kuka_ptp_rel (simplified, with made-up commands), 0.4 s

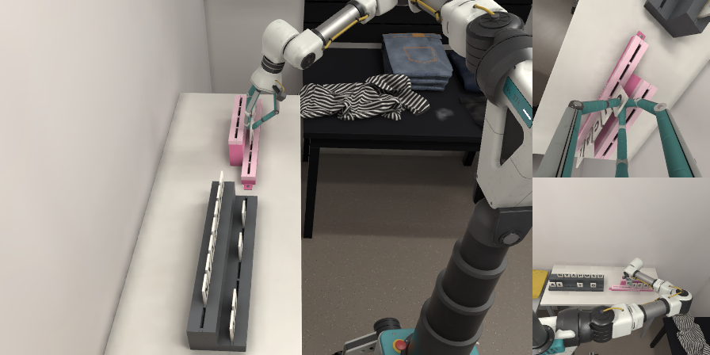R joints 76 83 -94 116 67 -62 45, 522 -477 108, 29 -3 -96, 95 -10 29, 0, tips 0 -7 198, 3 4 199, -4 4 199. Torso joints 460. Base. Camera 548 716 1031, -4 -72 -69, -100 6 0

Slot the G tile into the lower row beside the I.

PTP_REL {A1 -0.55, A2 -0.18, A3 -0.18, A4 -0.39, A5 -0.42, A6 0.67, A7 0.08}
GRIP(55.6)
